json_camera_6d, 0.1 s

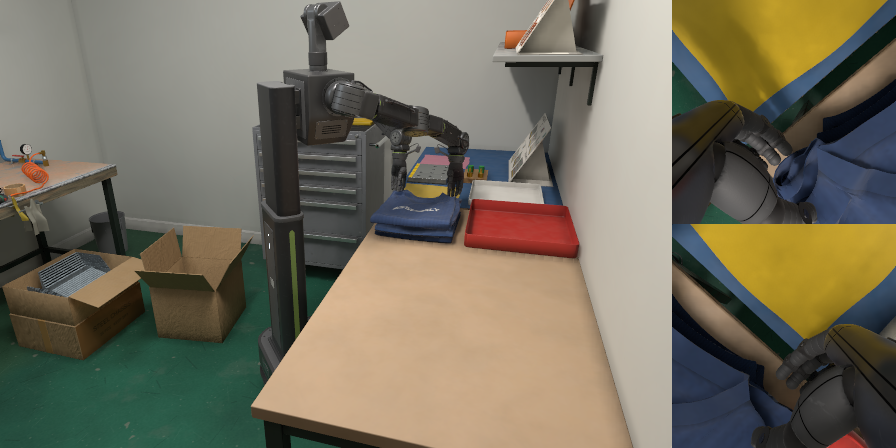R 455 -134 1972, -21 88 -43, 21 47 86, 43, tips 12 11 104, 18 67 105, 4 67 105, -11 67 102, -23 68 92. L 262 -152 2027, -20 88 -43, -21 -47 -86, 43, tips 13 -12 104, 18 -67 105, 3 -67 105, -11 -67 102, -23 -69 92. Base. Camera 1496, -2 -93 -37
{"right": {"position": [0.455, -0.134, 1.972], "rotation": [-0.955, -0.091, 0.284, 0.210, 0.469, 0.858], "gripper": 0.043, "thumb": [0.012, 0.011, 0.104], "index": [0.018, 0.067, 0.105], "middle": [0.004, 0.067, 0.105], "ring": [-0.011, 0.067, 0.102], "little": [-0.023, 0.068, 0.092]}, "left": {"position": [0.262, -0.152, 2.027], "rotation": [0.957, 0.084, -0.277, -0.207, -0.466, -0.860], "gripper": 0.043, "thumb": [0.013, -0.012, 0.104], "index": [0.018, -0.067, 0.105], "middle": [0.003, -0.067, 0.105], "ring": [-0.011, -0.067, 0.102], "little": [-0.023, -0.069, 0.092]}, "base": [0.000, 0.000, 0.000]}

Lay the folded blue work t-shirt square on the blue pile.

{"right": {"position": [0.455, -0.135, 1.973], "rotation": [-0.955, -0.089, 0.283, 0.211, 0.468, 0.858], "gripper": 0.043, "thumb": [0.012, 0.011, 0.104], "index": [0.018, 0.066, 0.105], "middle": [0.004, 0.067, 0.105], "ring": [-0.011, 0.067, 0.102], "little": [-0.023, 0.069, 0.092]}, "left": {"position": [0.263, -0.153, 2.029], "rotation": [0.957, 0.084, -0.277, -0.209, -0.462, -0.862], "gripper": 0.043, "thumb": [0.013, -0.011, 0.104], "index": [0.018, -0.067, 0.105], "middle": [0.003, -0.067, 0.105], "ring": [-0.011, -0.067, 0.102], "little": [-0.023, -0.069, 0.092]}, "base": [0.000, 0.000, 0.000]}
